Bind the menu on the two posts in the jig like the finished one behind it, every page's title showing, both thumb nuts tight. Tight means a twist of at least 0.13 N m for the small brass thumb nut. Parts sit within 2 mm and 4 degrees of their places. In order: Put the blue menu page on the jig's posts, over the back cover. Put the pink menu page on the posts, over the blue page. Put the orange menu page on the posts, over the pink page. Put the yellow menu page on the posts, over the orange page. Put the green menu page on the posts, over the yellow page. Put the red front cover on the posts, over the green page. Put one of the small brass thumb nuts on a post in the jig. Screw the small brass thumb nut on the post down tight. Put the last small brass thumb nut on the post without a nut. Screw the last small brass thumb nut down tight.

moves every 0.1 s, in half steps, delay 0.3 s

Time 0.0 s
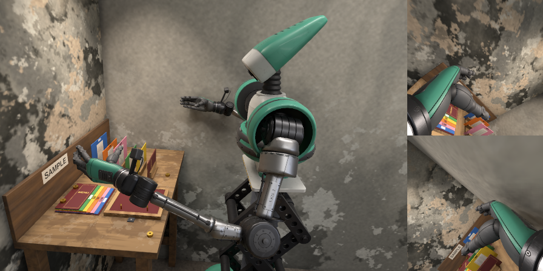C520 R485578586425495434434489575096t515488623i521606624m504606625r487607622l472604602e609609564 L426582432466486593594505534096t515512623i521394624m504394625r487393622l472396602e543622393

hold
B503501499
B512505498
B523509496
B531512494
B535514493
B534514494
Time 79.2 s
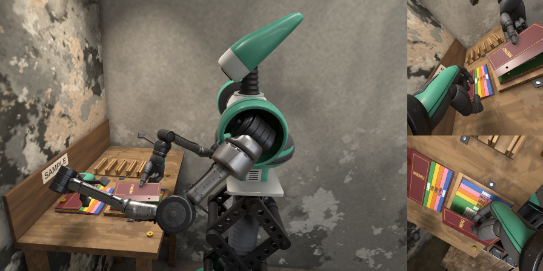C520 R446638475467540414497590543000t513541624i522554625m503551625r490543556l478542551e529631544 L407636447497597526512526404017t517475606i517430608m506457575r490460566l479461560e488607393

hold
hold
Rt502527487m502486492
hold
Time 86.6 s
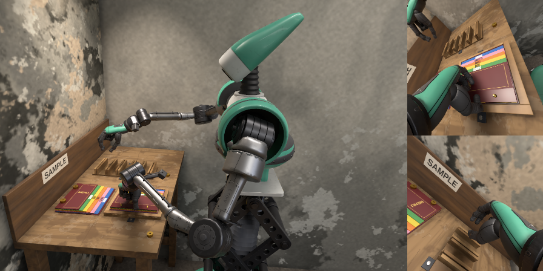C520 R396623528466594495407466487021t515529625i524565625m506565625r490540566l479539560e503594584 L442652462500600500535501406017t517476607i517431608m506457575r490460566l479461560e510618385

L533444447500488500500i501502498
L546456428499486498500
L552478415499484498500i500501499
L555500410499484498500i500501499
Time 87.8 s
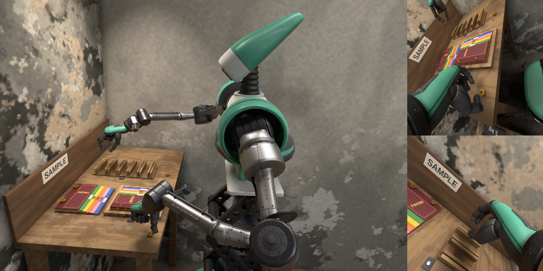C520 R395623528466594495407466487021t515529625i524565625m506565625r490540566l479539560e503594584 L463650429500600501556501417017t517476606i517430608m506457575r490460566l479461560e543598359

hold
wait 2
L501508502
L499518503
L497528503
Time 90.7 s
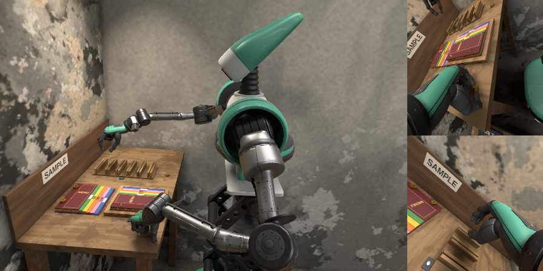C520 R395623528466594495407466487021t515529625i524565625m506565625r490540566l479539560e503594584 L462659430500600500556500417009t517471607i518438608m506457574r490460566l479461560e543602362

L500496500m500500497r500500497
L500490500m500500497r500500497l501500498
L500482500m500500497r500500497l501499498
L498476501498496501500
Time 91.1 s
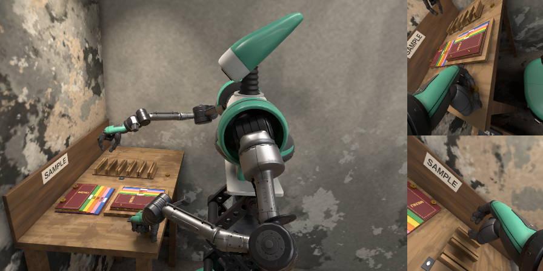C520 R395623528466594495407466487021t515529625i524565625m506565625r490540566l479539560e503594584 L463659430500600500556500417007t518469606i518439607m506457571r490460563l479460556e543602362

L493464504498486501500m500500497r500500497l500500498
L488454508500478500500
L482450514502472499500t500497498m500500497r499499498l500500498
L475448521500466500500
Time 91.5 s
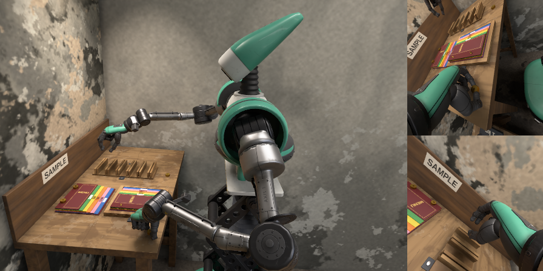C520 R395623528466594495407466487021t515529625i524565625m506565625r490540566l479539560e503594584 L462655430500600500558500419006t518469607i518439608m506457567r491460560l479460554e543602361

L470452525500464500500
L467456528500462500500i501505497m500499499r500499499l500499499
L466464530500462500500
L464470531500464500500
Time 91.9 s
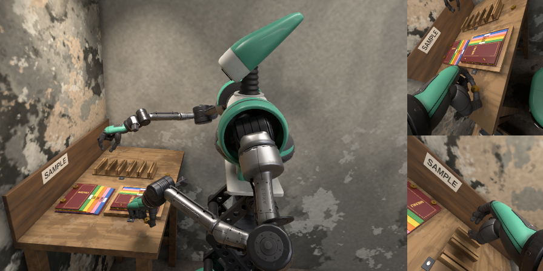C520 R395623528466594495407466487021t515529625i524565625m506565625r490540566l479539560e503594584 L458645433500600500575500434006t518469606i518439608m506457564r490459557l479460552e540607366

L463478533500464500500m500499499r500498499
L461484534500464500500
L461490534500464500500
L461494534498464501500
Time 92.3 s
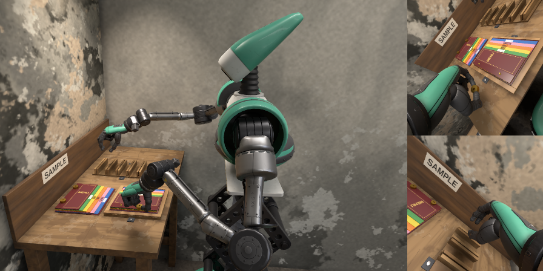C520 R395623528466594495407466487021t515529625i524565625m506565625r490540566l479539560e503594584 L450638439500600500591500458007t518469606i518439608m506456563r490458556l478459551e529617376

L463502533498464501500
L464508531500464500500
L467514528500464500500
L471520526500464500500
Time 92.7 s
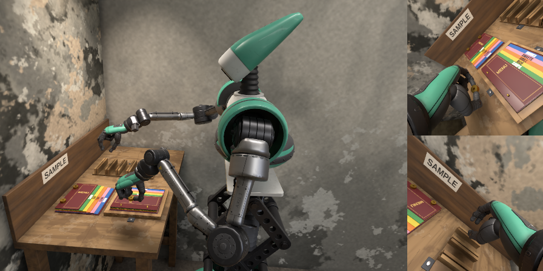C520 R395623528466594495407466487021t515529625i524565625m506565625r490540566l479539560e503594584 L441636447500600500599500484007t518469606i518439608m506455562r490457556l478459551e519623389

L474526523500464500500
L477530520498466501500
L484526516498472501500
L490522509500480500500
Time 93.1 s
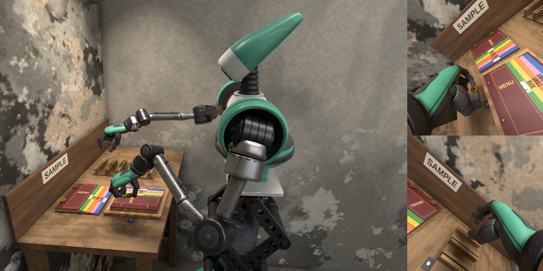C520 R395623528466594495407466487021t515529625i524565625m506565625r490540566l479539560e503594584 L434640453501600500599499512007t518469606i518439608m506455562r490457556l478459551e513626402

L495512504501490502500
L500502500501496502500
hold
hold
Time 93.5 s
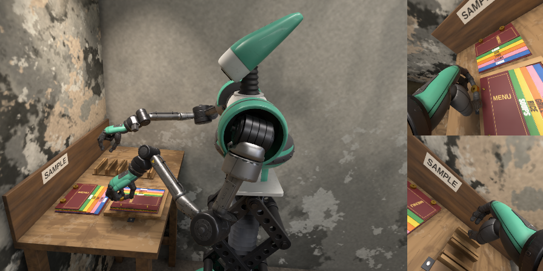C520 R395623528466594495407466487021t515529625i524565625m506565625r490540566l479539560e503594584 L431646455501600500595499530007t518469606i518439608m506455562r490457556l478459551e512627408

L500500500
hold
L500500500
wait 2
L499502503
L497506505
L496512506
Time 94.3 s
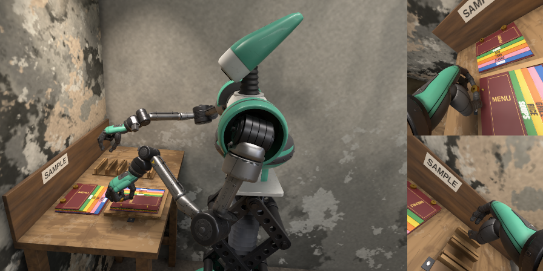C520 R395623528466594495407466487021t515529625i524565625m506565625r490540566l479539560e503594584 L431646455500600500595500531007t518469606i518439608m506455562r490457556l478459551e512628408

L496516508
L498516507
L499514503
L500512500
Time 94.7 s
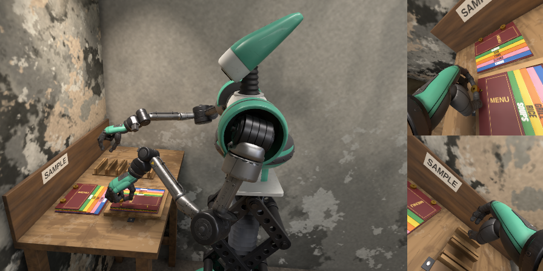C520 R395623528466594495407466487021t515529625i524565625m506565625r490540566l479539560e503594584 L430648457500600500595500531007t518469606i518439608m506455562r490457556l478459551e512628409

L500510500
L500508500
L500504500
L500502500
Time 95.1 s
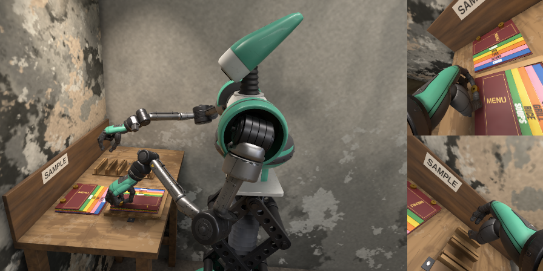C520 R395623528466594495407466487021t515529625i524565625m506565625r490540566l479539560e503594584 L430651457500600500595500531007t518469606i518439608m506455562r490457556l478459551e513628409

hold
hold
L500500500500516500500t500496498i501507497m500500501
L498500501500536500500t500491496i502511495m500501502r500501501l500500501
L498502501500566500500t501486493i503515492
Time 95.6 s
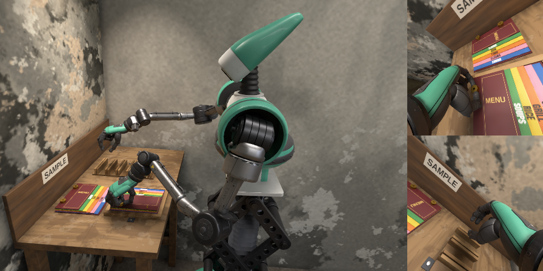C520 R395623528466594495407466487021t515529625i524565625m506565625r490540566l479539560e503594584 L430652457500600500595500531007t518469606i518439607m506455562r490457556l478459551e513628409

L498500501500592500500m501500500
L499502503500604500500t502485492i499516491m500499499r499499499l500500499
L499502504502606499500
L499502504502606499500t505485492
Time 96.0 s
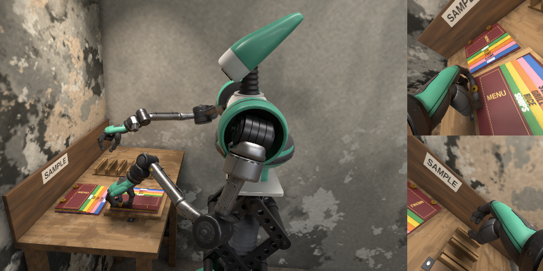C520 R395623528466594495407466487021t515529625i524565625m506565625r490540566l479539560e503594584 L430652457500600499600500495005t516468606i526440608m506456564r490458557l478459552e513625397

L498502501500606500500
L498502501500606500500
L499502503500606500500
L501502502500608500500
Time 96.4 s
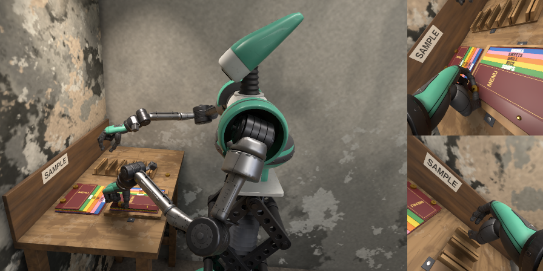C520 R396623528466594495407466487021t515529625i524565625m506565625r490540566l479539560e503594584 L430652458500600500567500425006t517468607i519439609m506455563r489457556l478459551e505615385

L501502504500608500500
L501502504499608498500
L503502501499608498500
L503500501497608499500
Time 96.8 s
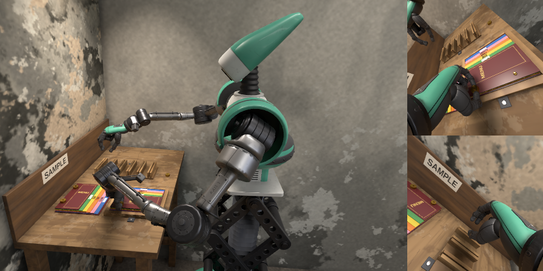C520 R395623528466594495407466487021t515529625i524565625m506565625r490540566l479539560e503594584 L429652458499600500494500400007t518468607i519439609m506455563r489457556l478459551e491608390

L503500501497600499500
L502500499497564499500
hold
L502500499498504501500
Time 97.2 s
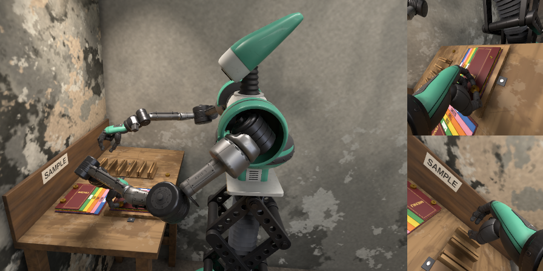C520 R395623528466594495407466487021t515529625i524565625m506565625r490540566l479539560e503594584 L430652459500600501425500434007t518468607i519439609m506455563r489457556l478459551e477600406

hold
hold
Lt501488495i501513493
L502498499t500496498i500505498
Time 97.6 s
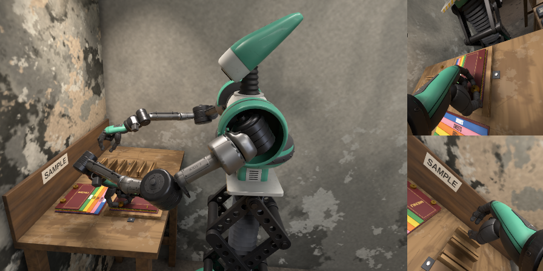C520 R395623528466594495407466487021t515529625i524565625m506565625r490540566l479539560e503594584 L430652459500600500414500450007t518469607i519439609m506455563r489457556l478459551e476599408

L502498499500492500500t501501500i501500500
L500498500500478500500t500501500i500498500
L500500500500442500500t500502500i501498500
L500500500500408500500t500503501i500497500
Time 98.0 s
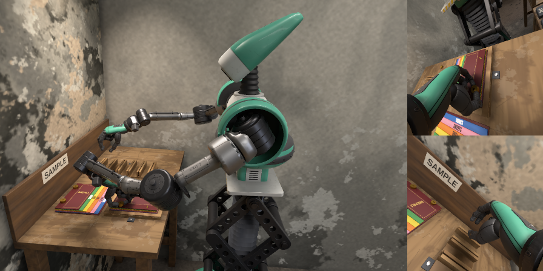C520 R395623528466594495407466487021t515529625i524565625m506565625r490540566l479539560e503594584 L430652459500600500414500449007t518469607i518439609m506455563r489457556l478459551e476599407

L499500498500392500500t500504501i500497500
L499500496501388502500t500503500
L499500496503386501500t500500499i500498500m500501504r500501502l500501501
L499498498503388501500i499499499m500501505r500500504l501503503
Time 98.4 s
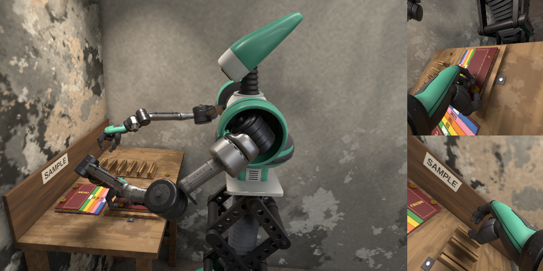C520 R395624528466594495407466487021t515529625i524565625m506565625r490540566l479539560e503594584 L430652459500600499449499414012t518472608i519436609m506455563r489457556l478459551e486606396

L499498498500388500500t499498499m500500506r500502505l501501505
L501500497500388500500m500501505r500500504l501500504
L502500499501388502500m500501505r500500502l501500502
L502498499501388502500i500501500r500500502l500500502e547546535
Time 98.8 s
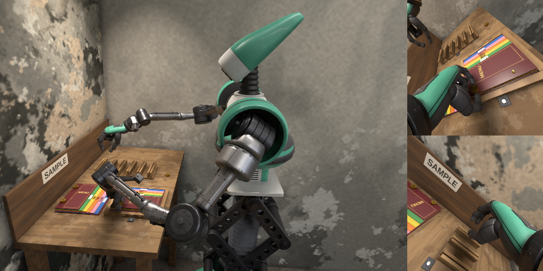C520 R395623528466594495407466487021t515529625i524565625m506565625r490540566l479539560e503594584 L429652458501600499529499404014t518473607i518434608m506456567r490457559l478461553e501612384

L500496500501388502500m500500502r500500502l500500502
L500498500499388503500r500500502
L503498501498388501500m500500501l501500502
L503498501497388499500r500501501
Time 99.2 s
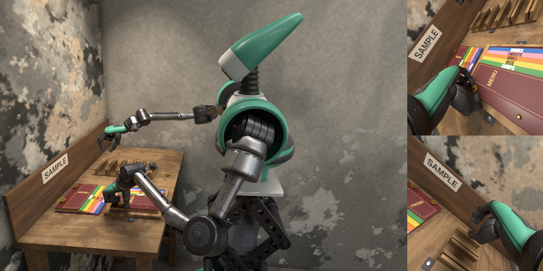C520 R395623528466594495407466487021t515529625i524565625m506565625r490540566l479539560e503593584 L430652457501600501590499457012t517472607i518434608m506457573r490458563l478461557e511621390

L503498501497388499500
L503496503496394499500r500501501l500500501e476506605
L503496503496434501500
L501498504498476501500r500501501
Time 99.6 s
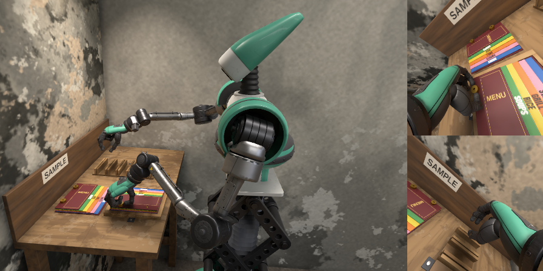C520 R395623528466594495407466487021t515529625i524565625m506565625r490540566l479539560e503594584 L430652457500600501593499538011t517472606i518434608m506457574r490458564l479461559e511628412

hold
L502500499
L502500499
hold
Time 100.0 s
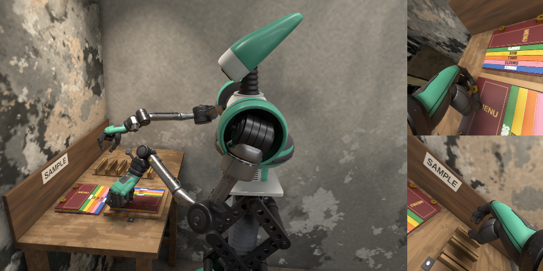C520 R395624528466594495407466487021t515529625i524565625m506565625r490540566l479539560e503594584 L430652458499600501570500571011t517472606i518434608m506457574r490460566l478461560e509628421

Lt500495500i500505500
L500500500
L500502500500506500500i500505500
L500502500500514500500t501500499i501503499
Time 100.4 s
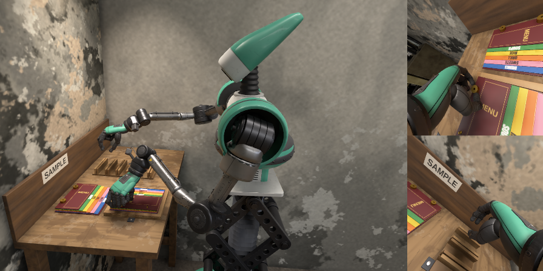C520 R395623528466594495407466487021t515529625i524565625m506565625r490540566l479539560e503594584 L430652457500600500571500571011t517472607i518435608m506457574r490460566l478461560e509628421

L500502500500538500500t501494496i501508495m500500498r500500498l501500498
L497502499500576500500t501488493i502513492m500500497r500500497
L497500499500602500500t501486493i503514492m500500497r500500497l501500497e514488396
L497500499500610500500t501485493i503515492m500500497r500500497
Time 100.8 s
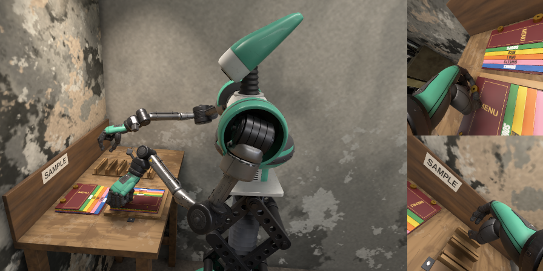C520 R395623528466594495407466487021t515529625i524565625m506565625r490540566l479539560e503594584 L430652458500600500576500565007t518469606i518438608m506457574r490460566l478461560e510628417

L497502499500610500500m500500497r500500497l501500497
L498502501500610500500m500500497r500500497
L498502501502612499500m500500497r500499497l500500498
L498502501502612499500m500500497r500499497l500500498
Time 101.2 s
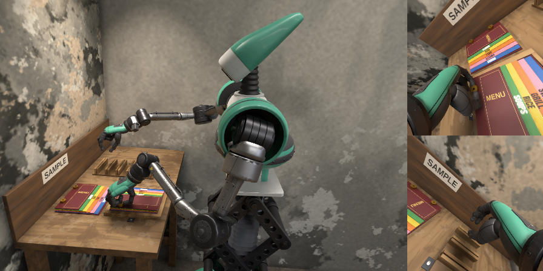C520 R396623528466594495407466487021t515529625i524565625m506565625r490540566l479539560e503594584 L430652458500600499600500496006t518468606i518438607m506457570r490460562l479461556e511623395

L498502501503612501500
L499502503502612499500m500500497r500499498l500499498
L499502503500610500500
L499502504500612500500
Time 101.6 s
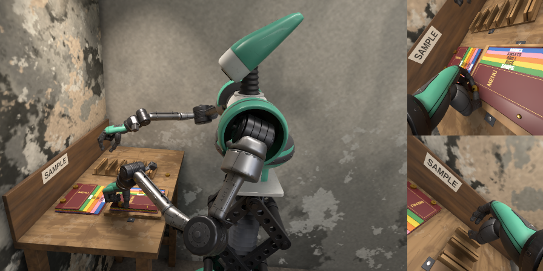C520 R395623528466594495407466487021t515529625i524565625m506565625r490540566l479539560e503594584 L430652458500600499564499423006t518468606i518438608m506457566r490459558l479461553e503613383

L501502504500612500500m500498499r500499499l500499499
L501502504500612500500
L501502504499612498500
L503502503499612498500
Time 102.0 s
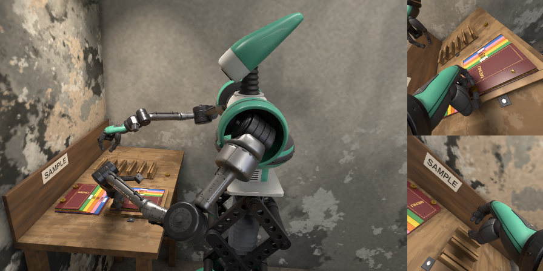C520 R395623528466594495407466487021t515529625i524565625m506565625r490540566l479539560e503594584 L430652458500600499487499401006t518468606i518438608m506456563r490458557l478460552e489606390

L503500501499588498500
L503500501497544499500
hold
hold
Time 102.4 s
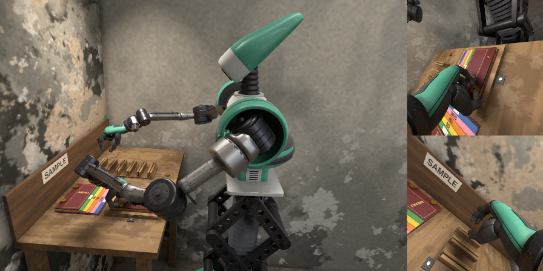C520 R395623528466594495407466487021t515529625i524565625m506565625r490540566l479539560e503594584 L430652459500600501420500441007t518468606i518438608m506455563r490458556l478459551e476599406

Lt500489495i502512494
L503498501500498500500t500496498i501504498
L501498502500492500500t500501500i500499500
L501500502500478500500t500502500
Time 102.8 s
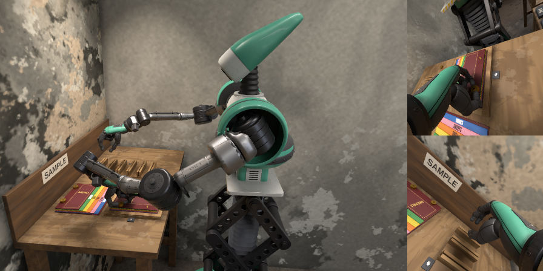C520 R395623528466594495407466487021t515529625i524565625m506565625r490540566l479539560e503594584 L430652459500600500414500450007t518468606i518438608m506455563r490458556l478459551e476598407

L500500500500442500500t500503501i500498500
L499500498500408500500t500503501i500497500
L499500496500392500500t500502500
L499500496501388502500t500501499
